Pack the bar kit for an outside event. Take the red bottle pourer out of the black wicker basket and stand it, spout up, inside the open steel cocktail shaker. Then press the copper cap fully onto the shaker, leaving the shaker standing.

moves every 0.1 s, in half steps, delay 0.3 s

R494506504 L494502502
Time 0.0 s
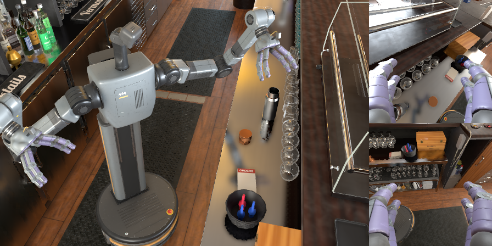C543 R379740453570567474469496405152t522413676i522587676m478587676r478413676e295795519 L603723574538564433419488442151t522588676i522412676m478412676r478588676e533770658

hold
Re486434448
Re496444440
Re496444440
R494494496e494442444
Re494442444
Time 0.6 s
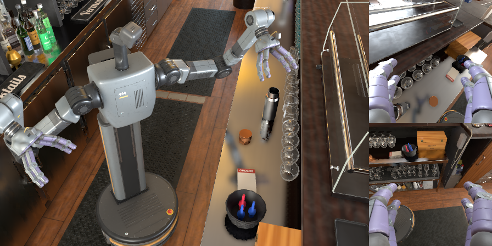C543 R379740453570567474469496405152t522413676i522587676m478587676r478413676e296796517 L603722573538564433419488443151t522588676i522412676m478412676r478588676e534769658

Re494444446
Re494446446
Re494446446
Re494448448
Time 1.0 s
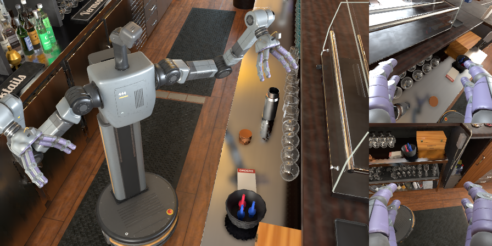C543 R379740453570567474469496405152t522413676i522587676m478587676r478413676e301799512 L603722573538564433419488443151t522588676i522412676m478412676r478588676e534769658

R502494492t500506500i500494500m500494500r500506500e498448446 L490496500t500494500i500506500m500506500r500494500
R523500481t500512500i500488500m500488500r500512500e492442450 L488504508500500498500t500488500i500512500m500512500r500488500
R545508465t500511500i500489500m500489500r500511500 L487512516498498498500t500489500i500511500m500511500r500488500
R564512454t500508500i500489500m500489500r500511500 L489516522498498498500t500491500i500509500m500509500r500491500
